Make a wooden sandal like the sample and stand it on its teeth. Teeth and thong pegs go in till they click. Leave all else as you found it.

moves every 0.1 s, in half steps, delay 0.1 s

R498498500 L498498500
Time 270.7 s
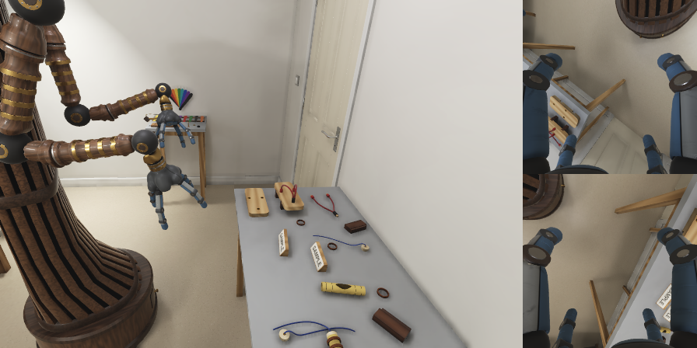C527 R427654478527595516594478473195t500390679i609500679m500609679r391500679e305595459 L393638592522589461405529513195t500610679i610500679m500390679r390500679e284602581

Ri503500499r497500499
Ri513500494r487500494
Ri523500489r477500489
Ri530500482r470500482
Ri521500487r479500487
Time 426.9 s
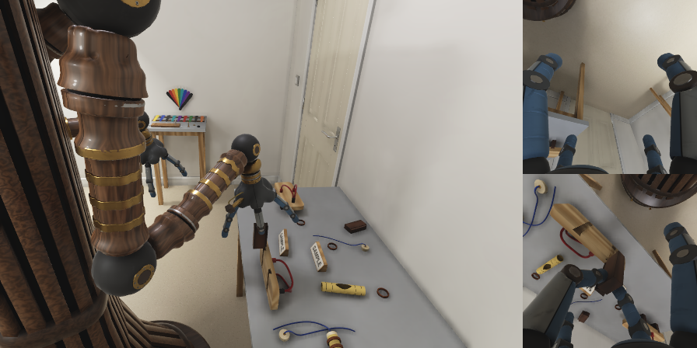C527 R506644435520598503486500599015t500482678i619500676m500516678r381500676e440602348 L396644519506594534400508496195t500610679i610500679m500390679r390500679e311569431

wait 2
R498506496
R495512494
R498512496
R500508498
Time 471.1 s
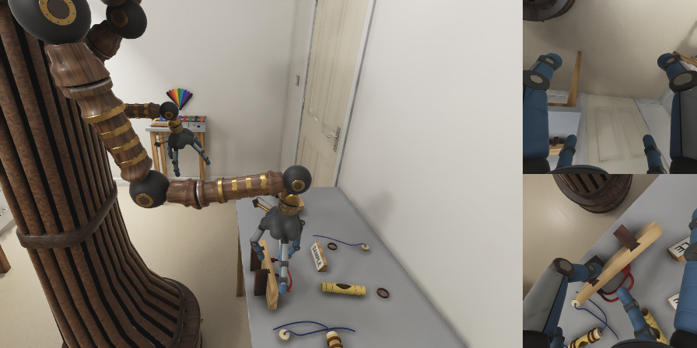C527 R516660419482598498598518513044t500468679i646500658m500532679r354500658e426605422 L416650576519594528408508537195t500610679i610500679m500390679r390500679e302575531

R496508500
R492516501500498500500
R490524499
R492528499500498500500
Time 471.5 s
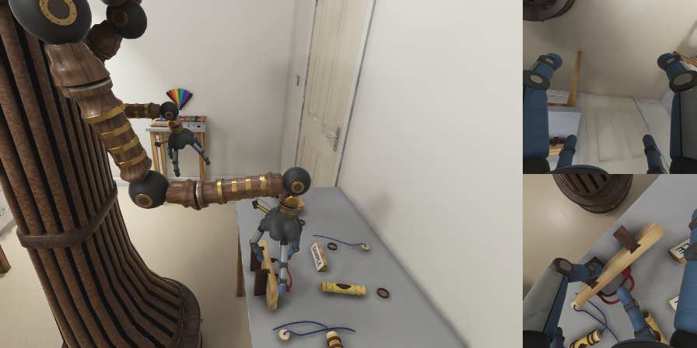C527 R515663420482598497597518514044t500468679i646500658m500532679r354500658e424605421 L416650576519594528408508537195t500610679i610500679m500390679r390500679e302575531

R492526501
R494520501
R496514498
hold
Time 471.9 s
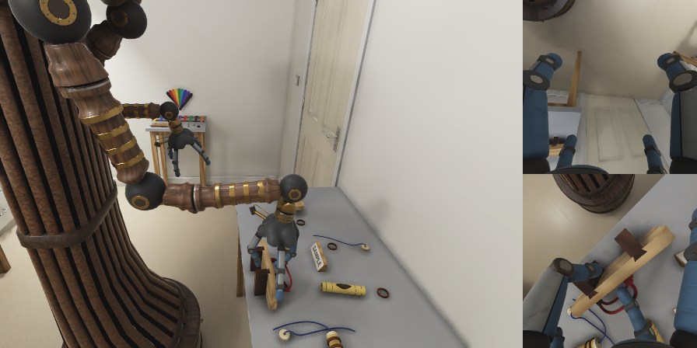C527 R514668420482598497597518515044t500468679i646500658m500532679r354500658e423606420 L416650576519594528408508537195t500610679i610500679m500390679r390500679e302575531

R498502498
Rt500502500m500498500
Rt500505500m500496500
Rm500496500
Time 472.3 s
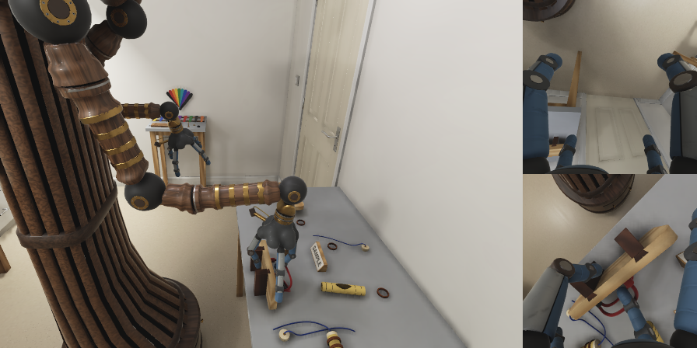C527 R514669420482598497597518515040t500471679i646500658m500530679r354500658e423606420 L416650576519594528408508537195t500610679i610500679m500390679r390500679e302575531

Rt500505500m500495500
Rt500505500m500495500
Rt500505500m500495500
Rt500505500m500495500
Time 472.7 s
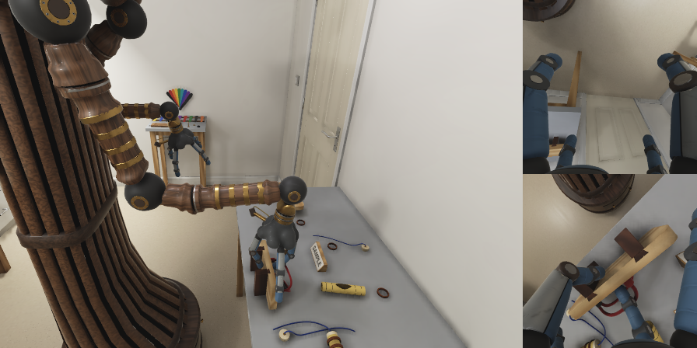C527 R514669420482598497597518515027t500477679i646500658m500524679r354500658e423606420 L416650576519594528408508537195t500610679i610500679m500390679r390500679e302575531

Rt500505500m500495500
Rt500505500m500495500
Rt500505500m500495500
Rt500503500m500499500
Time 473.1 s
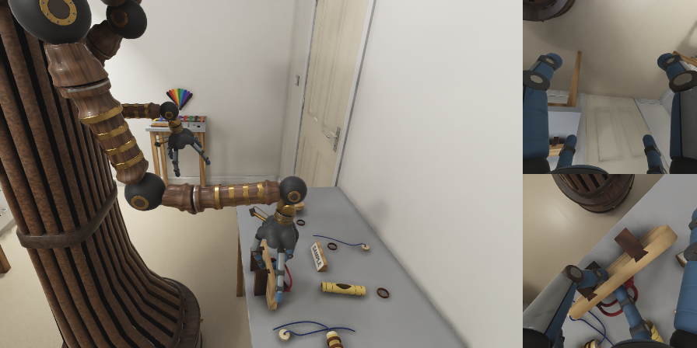C527 R514669420482598497597518515018t500483679i646500658m500520680r354500658e423606420 L416650576519594528408508537195t500610679i610500679m500390679r390500679e302575531

Rt500510494i497500503m500484491r503500502
Rt500520486i493500506m500469479r507500506
Rt500528479i493500506m500459468r508500506
Rt500526481i492500506m500460469r508500506
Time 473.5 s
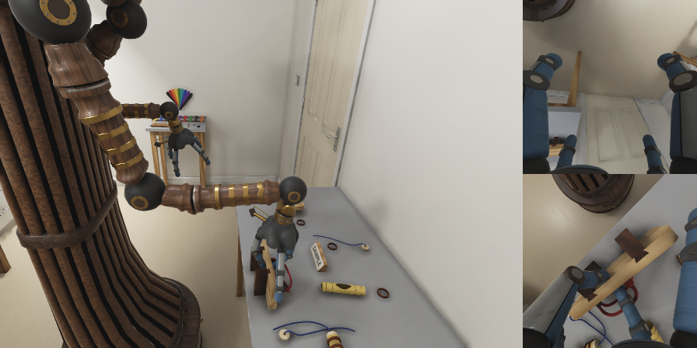C527 R514669420482598497597518515014t500485677i640500663m500518678r360500663e423606420 L416650576519594528408508537195t500610679i610500679m500390679r390500679e302575531

Ri492500506r508500506
Ri492500506r508500505
Rt500525483i492500505r508500505
Ri492500505r508500505
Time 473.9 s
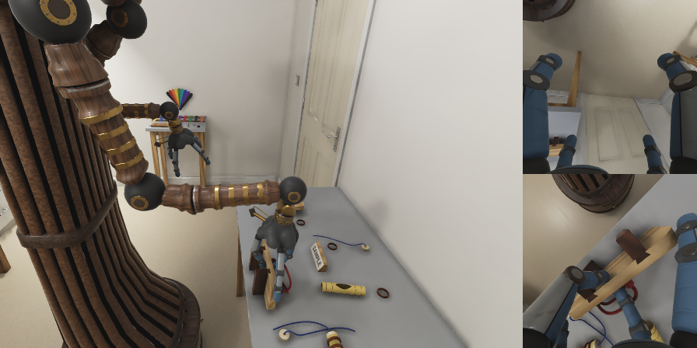C527 R514669420482598497597518515013t500486677i631500670m499519678r370500669e423606420 L416650576519594528408508537195t500610679i610500679m500390679r390500679e302575531

R498496500i493500504r508500505
R498488500i493500504r509500505
R496478498500500498500r508500504
R494470499501500488500
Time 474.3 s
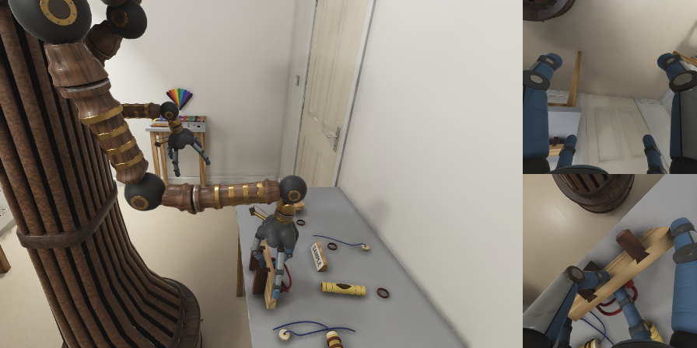C527 R514667420483598497597517515013t500486677i625500673m499519678r379500675e422606419 L416650576519594528408508537195t500610679i610500679m500390679r390500679e302575531

R490468497504500476500i495500503m502459469r505500502
R484478495505500467500
R481488494507500461500
R481494494506500459500
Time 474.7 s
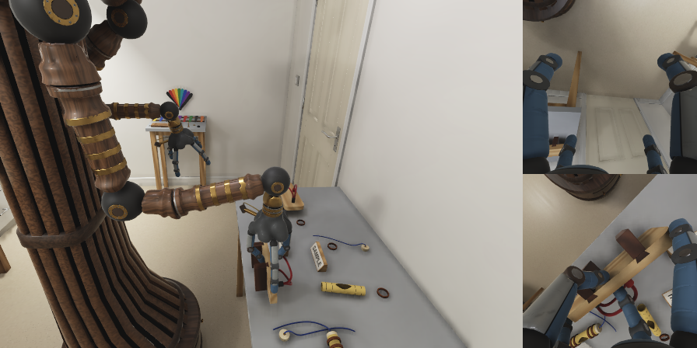C527 R512663419506600500599494515013t500486677i625500673m499519678r380500675e406609405 L416650576519594528408508537195t500610679i610500679m500390679r390500679e302575531

R479496494508500457500i496500502e393498409
R478498496510500455500e383488424
R476500496510502451500e370480439
R476502498509500447500e365470448
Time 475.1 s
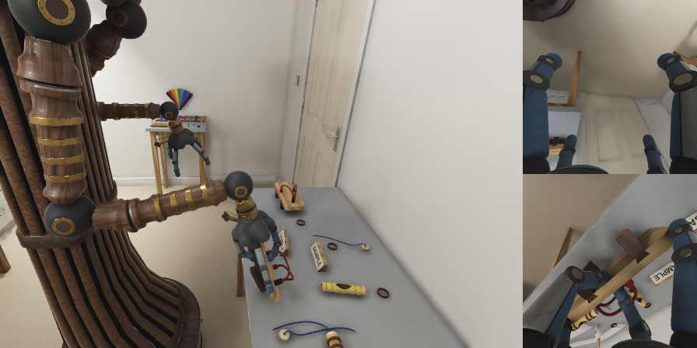C527 R509662418539592505591460513013t500486677i625500673m499518678r380500675e381607389 L416650576519594528408508537195t500610679i610500679m500390679r390500679e302575531

R476506498509500447500
R478512496507500449500
R480520496508500451500
R480524496508500451500
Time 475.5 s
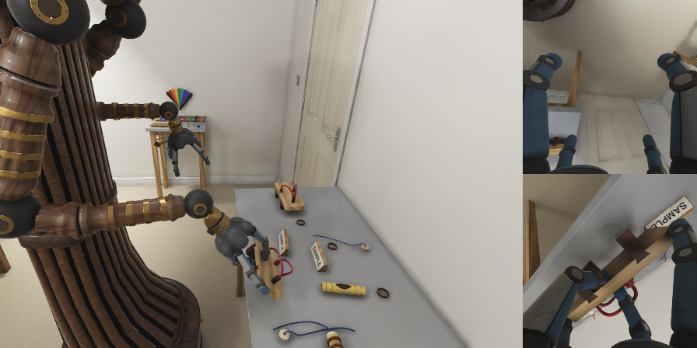C527 R506664418570571509570429510013t500486677i625500673m499518679r380500675e358599380 L416650576520594528408508537195t500610679i610500679m500390679r390500679e302575531

R482524496508500453500
R482522498506498459500
R484520499505498463500
R488522499505500465500
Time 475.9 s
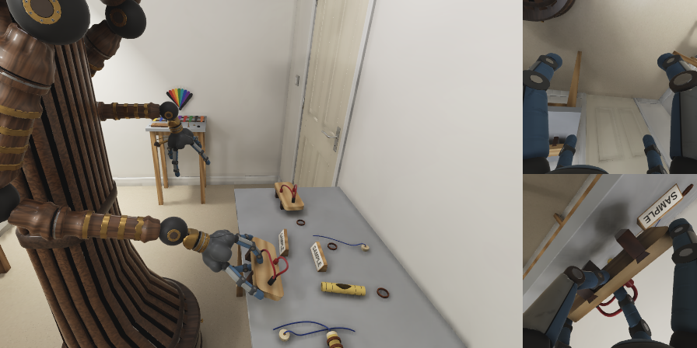C527 R502668418588545512545411506013t500486677i625500673m499519679r380500675e347596389 L416650576520594528408508537195t500610679i610500679m500390679r390500679e302575531

R488526499505500465500
R488526499505498463500e508510572
R490528497503500470500t500524484i495500502m502459468e522512546
R494530497502500482500e524512526
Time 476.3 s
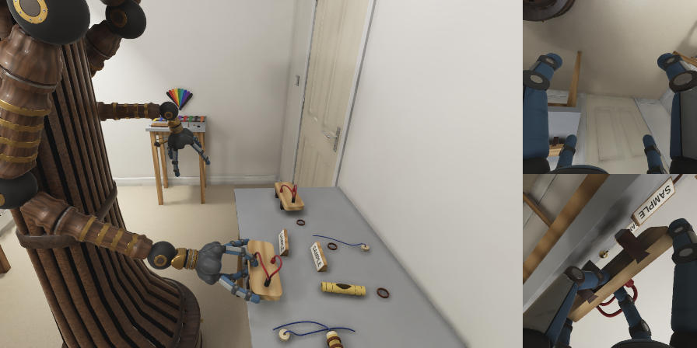C527 R500674417597522513521402503013t500486677i625500673m499518679r380500675e348598405 L416650576520594528408508537195t500610679i610500679m500390679r390500679e302575531

R498526498501500492500i494500503e521512514
R500522498i492500504
R500514498
R502508498t500523484i494500503m502460469
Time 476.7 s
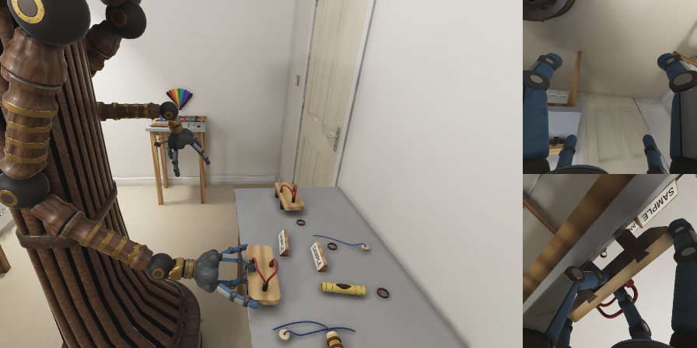C527 R500678417598518513517402503013t500485677i624499673m499518678r380500675e351600407 L416650576520594528408508537195t500610679i610500679m500390679r390500679e302575531

R502508500t500512493i497500502m501479488r502500501
Rt500501500i500501500m500500501r500499500
Rt500500499i500501500m500501500r501500500
Rt500500499m500502500r501500500
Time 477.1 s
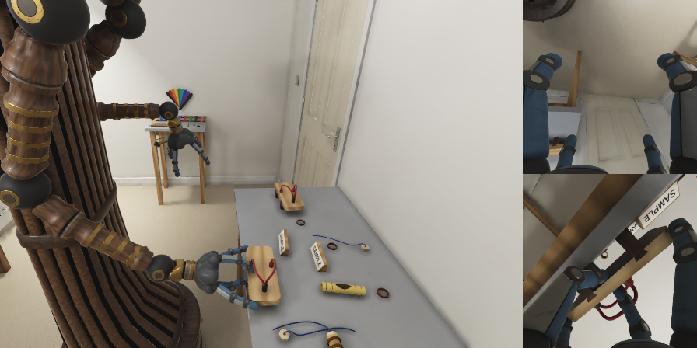C527 R500679417598518513517402503017t500483679i624500673m499520679r379500674e352600407 L416650576520594528408508537195t500610679i610500679m500390679r390500679e302575531

Rt500499498m500502499
Rt500498499m500503499r500500501
Rt500493500i507500496m500506500r493500496
Rt500493501i516500489m500504500r484500490
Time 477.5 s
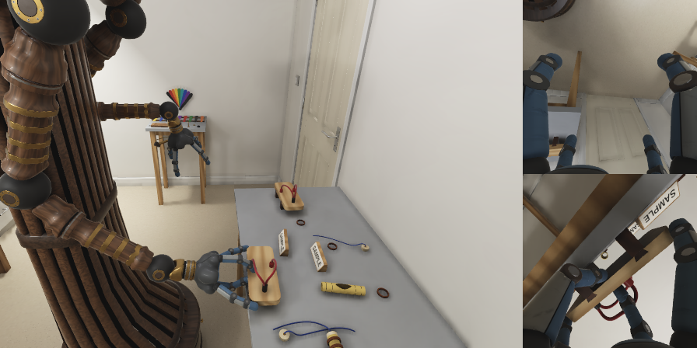C527 R500679417597518513518402503024t500479677i626500672m499523678r378500674e352600407 L416650576520594528408508537195t500610679i610500679m500390679r390500679e302575531

R500500498i516500489r483500489
Ri512500491r488500492
Ri507500494r492500494
Rr493500495
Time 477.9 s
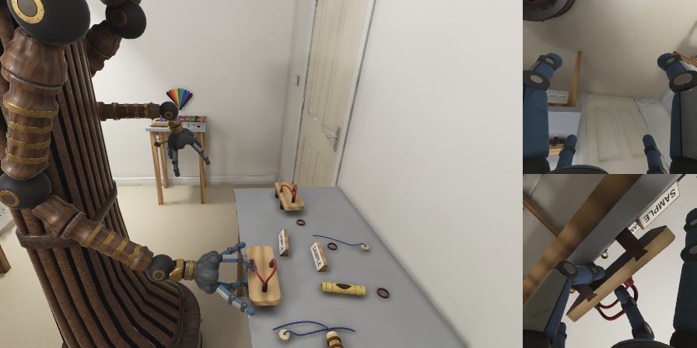C527 R500679417597518513518402503031t500474678i643500660m499525678r360500662e352600407 L416650576520594528408508537195t500610679i610500679m500390679r390500679e302575531

Ri503500498r494500496
Rr497500497
hold
Rr498500498
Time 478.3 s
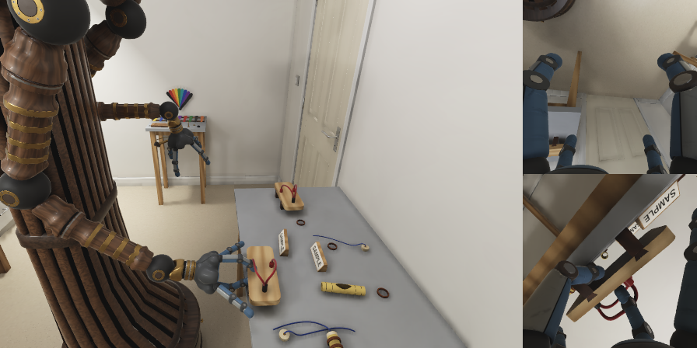C527 R500679417597518513518402503031t500474678i646500658m499525678r358500661e352600407 L416650576520594528408508537195t500610679i610500679m500390679r390500679e302575531

Rr497500497
Rr497500497
R502500500r497500497
Rr497500497
Rr497500497
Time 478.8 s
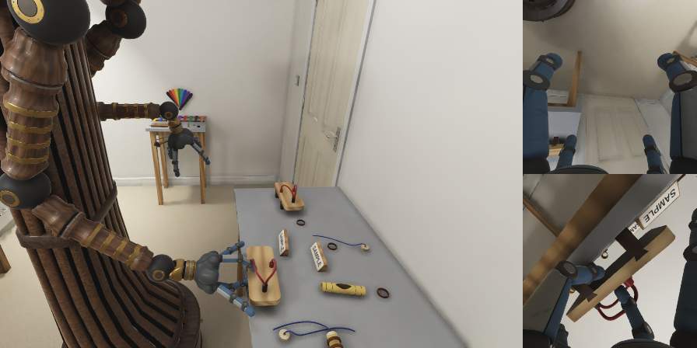C527 R500679417597518513518402503031t500474678i646500658m499525678r359500662e352600407 L416650576520594528408508537195t500610679i610500679m500390679r390500679e302575531

hold
R498500498r497500497
R490500497r497500497
R480496496
R463488495
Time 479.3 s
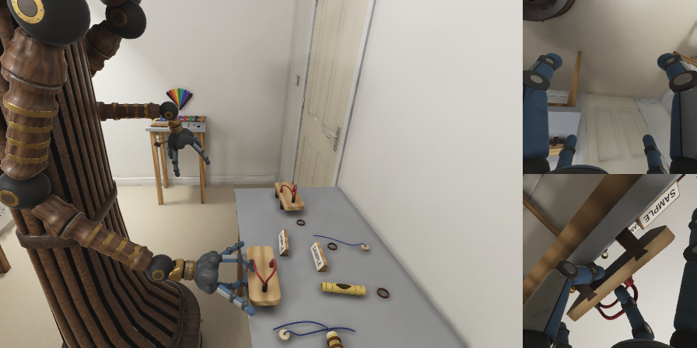C527 R498679417597518513518402503031t500474678i646500658m499525678r363500665e350599407 L416650576520594528408508537195t500610679i610500679m500390679r390500679e302575531

R453478494501500506500t500496500m501505500
R453458494498500518500t500490500m501510500r494500495
R459438494497500530500t500486501m500515501
R473426494495500535500t500486501m500515501
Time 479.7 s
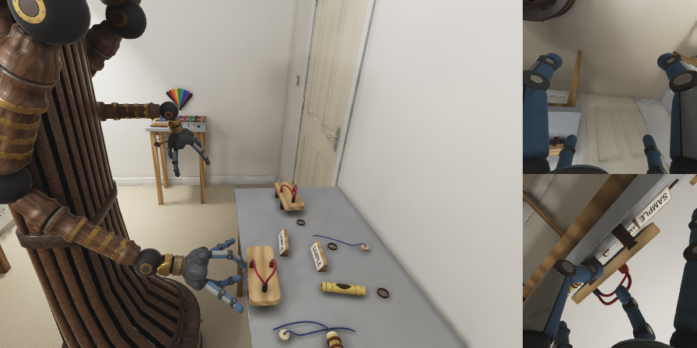C527 R489672416595528513528404504045t500467678i646500658m500532678r362500665e335591400 L416650576520594528408508537195t500610679i610500679m500390679r390500679e302575531

R486422495495500535500t500491500r495500496
R496422496495500537500r495500496
R502422498495500537500r495500496e506488433
R504422502495500535500r496500496e519502462
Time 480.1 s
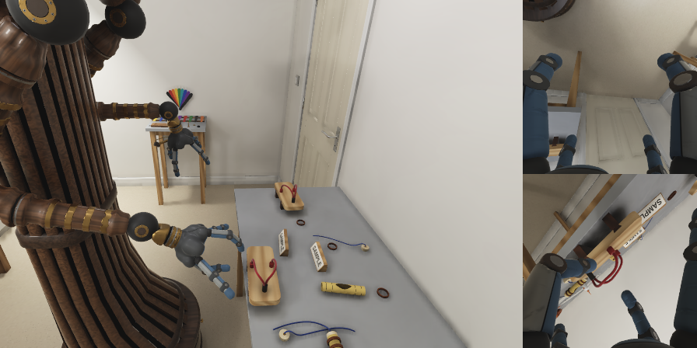C527 R485655415584554512553416507069t500456679i646500658m500544679r357500661e331585381 L416650576520594528408508537195t500610679i610500679m500390679r390500679e302575531

R504432504495500531500e528512473
R506448501496500522500e533518483
R506470501497500514500
R504490500
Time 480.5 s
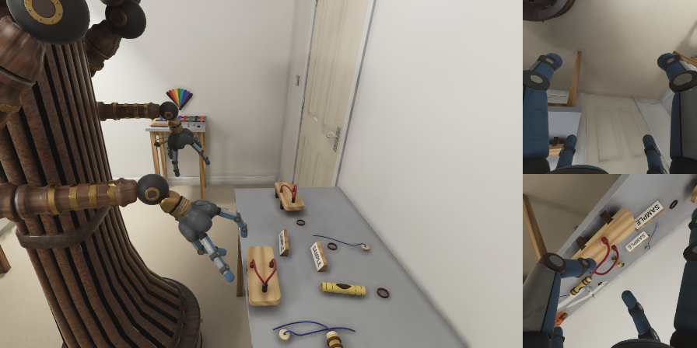C527 R485642415571570510569428510069t500456679i646500658m500544679r354500658e337587376 L416650576520594528408508537195t500610679i610500679m500390679r390500679e302575531

hold
hold
hold
hold
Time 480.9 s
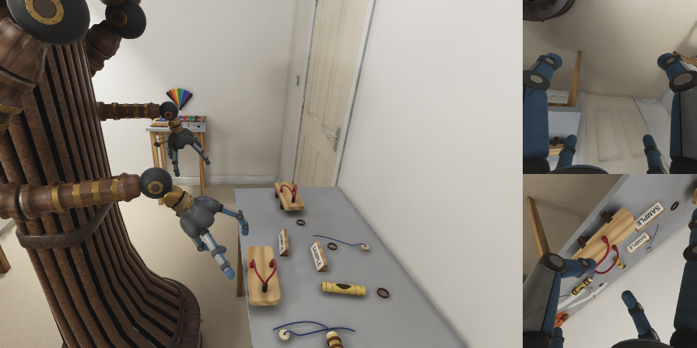C527 R485642415570571510570429510069t500456679i646500658m500544679r354500657e337588376 L416650576520594528408508537195t500610679i610500679m500390679r390500679e302575531

hold
hold
hold
hold
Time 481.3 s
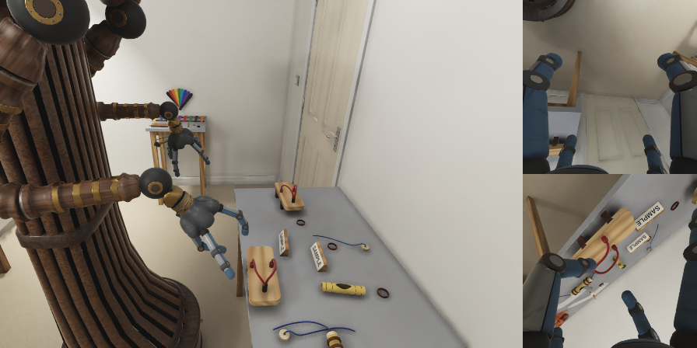C527 R485642415570571510570429510069t500456679i646500658m500544679r354500657e337588377 L416650576520594528408508537195t500610679i610500679m500390679r390500679e302575531

hold
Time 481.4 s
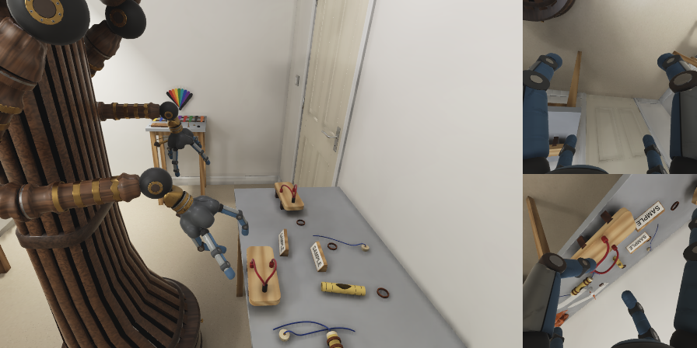C527 R485642415570571510570429510069t500456679i646500658m500544679r354500657e337588377 L416650576520594528408508537195t500610679i610500679m500390679r390500679e302575531

hold
hold
hold
hold
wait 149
done
